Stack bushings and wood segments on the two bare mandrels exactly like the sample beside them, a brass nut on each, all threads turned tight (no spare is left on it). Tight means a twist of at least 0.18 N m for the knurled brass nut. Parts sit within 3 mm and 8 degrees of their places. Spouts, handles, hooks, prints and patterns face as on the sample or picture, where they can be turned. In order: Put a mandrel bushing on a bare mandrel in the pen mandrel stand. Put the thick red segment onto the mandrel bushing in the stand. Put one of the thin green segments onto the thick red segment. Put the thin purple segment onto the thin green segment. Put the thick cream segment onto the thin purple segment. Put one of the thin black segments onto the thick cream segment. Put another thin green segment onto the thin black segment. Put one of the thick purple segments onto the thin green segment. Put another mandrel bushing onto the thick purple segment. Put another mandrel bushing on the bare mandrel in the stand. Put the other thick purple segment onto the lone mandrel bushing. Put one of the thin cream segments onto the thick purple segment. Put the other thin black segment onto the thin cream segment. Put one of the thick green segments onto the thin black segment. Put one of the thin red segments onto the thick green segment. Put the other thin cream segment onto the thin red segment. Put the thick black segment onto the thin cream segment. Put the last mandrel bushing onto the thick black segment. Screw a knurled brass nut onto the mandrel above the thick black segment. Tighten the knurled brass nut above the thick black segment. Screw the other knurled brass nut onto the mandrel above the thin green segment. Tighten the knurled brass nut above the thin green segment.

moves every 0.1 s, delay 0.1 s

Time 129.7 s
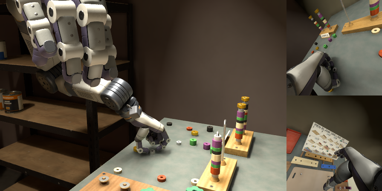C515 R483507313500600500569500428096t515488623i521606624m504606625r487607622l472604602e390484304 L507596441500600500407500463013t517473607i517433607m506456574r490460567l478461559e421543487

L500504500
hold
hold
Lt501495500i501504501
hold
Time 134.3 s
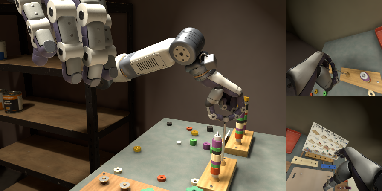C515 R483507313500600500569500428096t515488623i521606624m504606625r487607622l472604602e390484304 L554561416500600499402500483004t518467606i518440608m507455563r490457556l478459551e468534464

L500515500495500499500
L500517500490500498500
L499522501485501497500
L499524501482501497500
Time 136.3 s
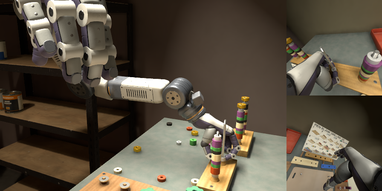C515 R483507313500600500569500428096t515488623i521606624m504606625r487607622l472604602e390484304 L554589415506593465401500483006t519468607i518440608m507455563r490457556l478459551e453543468

Lt499508500i499490500m500500506r500503503l501503503
Lt499504500i499494500m500500506r500502506l501502505
Lm500500506r500501504
Lm500501505r500500503
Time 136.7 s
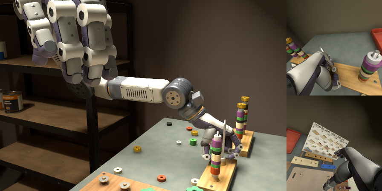C515 R483507313500600500569500428096t515488623i521606624m504606625r487607622l472604602e391484304 L554589415506593465401500483019t517476606i517430608m507456568r490460559l479461554e453543468

L500500501m500501504r500500502l500499503
L499499503501499500500m500500503r500500502l500500504
L499498507503497501500r500500502l500500503
L498498512506494502500r500500502
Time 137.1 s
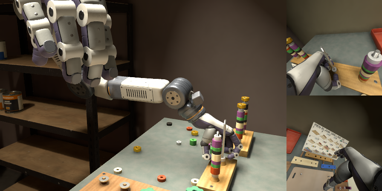C515 R483507313500600500569500428096t515488623i521606624m504606625r487607622l472604602e390484304 L554589415506593465401500483018t517476606i517430608m507457573r490459563l478460558e453543468

L498498515509490502500r500500502
L497497517511487503500r500500502
L498497518512485504500
L498497519511483504500
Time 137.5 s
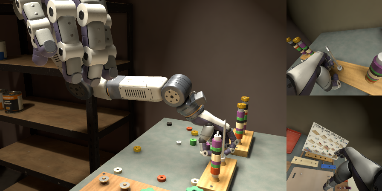C515 R483507314500600500569500428096t515488623i521606624m504606625r487607622l472604602e390484304 L553588421507597476404500471018t517476606i517430608m507456574r490459565l478461559e452543466

L498497518510482504500
L498498519509482505500
L499498520508482505500
L499498521506481504500
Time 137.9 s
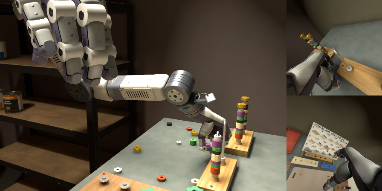C515 R483507313500600500569500428096t515488623i521606624m504606625r487607622l472604602e391484304 L552587429505599491414500450018t517476606i517430608m507456574r490459566l478461559e454544461

L499498521504480503500
L499499522503480503500
L499499523502480503500
L498500524502480502500
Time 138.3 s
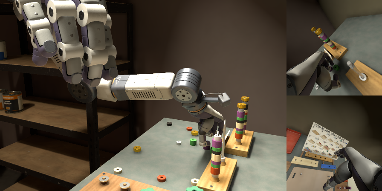C515 R483507313500600500569500428096t515488623i521606624m504606625r487607622l472604602e391484304 L551586438502600498430500428018t517476606i517430608m507456574r490459566l478461559e457543457

L498501524501480501500
L498504521501483501500
L499506516501487500500
L500506509501492500500
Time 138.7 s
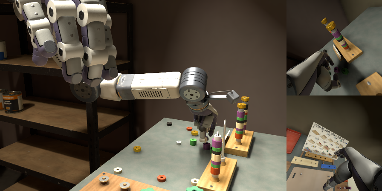C515 R483507313500600500569500428096t515488623i521606624m504606625r487607622l472604602e391484304 L551587447500600499451499413018t517476606i517430608m507456574r490459566l478461559e459542454

hold
hold
L500500500
hold
L500501500
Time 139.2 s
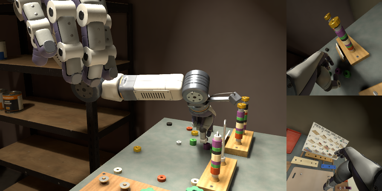C515 R483507313500600500569500428096t515488623i521606624m504606625r487607622l472604602e390484304 L551588450500600500458500409018t517476606i517430608m507456574r490459566l478461559e460542453

L500506500
L500511500
L500514500
L500513500
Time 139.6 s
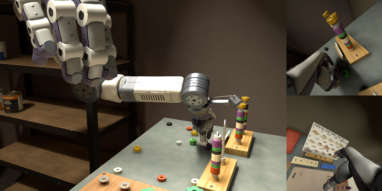C515 R483507313500600500569500428096t515488623i521606624m504606625r487607622l472604602e390484304 L551591450500600500457500409018t517476606i517430608m507456574r490459566l478461559e460542453

L500510500
L500507500e501499503
L500504500
hold
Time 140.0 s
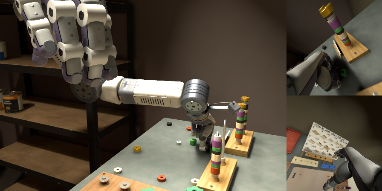C515 R483507313500600500569500428096t515488623i521606624m504606625r487607622l472604602e390484304 L551595450500600500458500409018t517476606i517430608m507456574r490459566l478461559e460542453

hold
L500500500t500495500i500505500
hold
Li500505500
Li501505500
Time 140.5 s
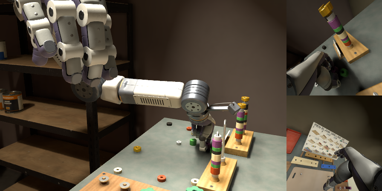C515 R483507313500600500569500428096t515488623i521606624m504606625r487607622l472604602e390484304 L551595450500600500457500409013t517473606i517433608m507456574r490459566l478461559e460542453

Lt500499500i501505500
Lt501498500i501506500
Lt500500499i500501498
Lt500498498i500503497m500500497r500500498l501500498
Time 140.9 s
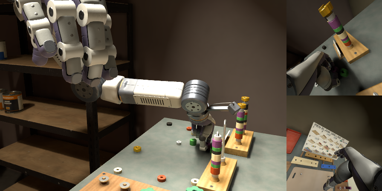C515 R483507313500600500569500428096t515488623i521606624m504606625r487607622l472604602e390484304 L551595450500600500457500409010t517472607i518438609m507456574r490459566l478461559e460542453

Lt500496498i501503497r500500497
Lm500500497l501500497
Lt500495499i501505499m500500497r500500497
Li500506498m500500497r500500497l501500498
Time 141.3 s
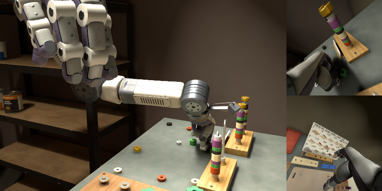C515 R483507313500600500569500428096t515488623i521606624m504606625r487607622l472604602e390484304 L551595450500600500457500409008t518470606i518438607m507456571r490460563l479461557e460542453

Lm500500497l500500498
Lm500500497r500500497l500500498
L500498500
L500494499i501507498m500500497r500499497l500499498
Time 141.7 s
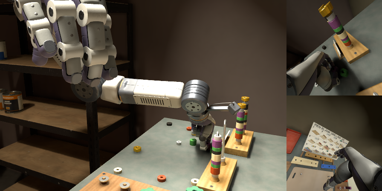C515 R483507313500600500569500428096t515488623i521606624m504606625r487607622l472604602e390484304 L551595450500600500457500409008t518470606i518438608m507456568r490460560l479461555e460542453

L500488498500503500500
L500481495500507500500t500496498m500500497l500499498
L501474491500512500500m500499498r499499498
L501469487500517500500
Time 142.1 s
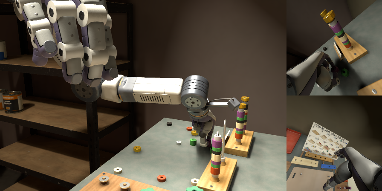C515 R483507313500600500569500428096t515488623i521606624m504606625r487607622l472604602e390484304 L551591449500600500454500411008t518470607i518438609m507456565r490459558l479460552e460542454

L502467483500519500500m500499499l500499499
L502468482500520500500
L502470480500520500500r500498499
L502472479499520500500
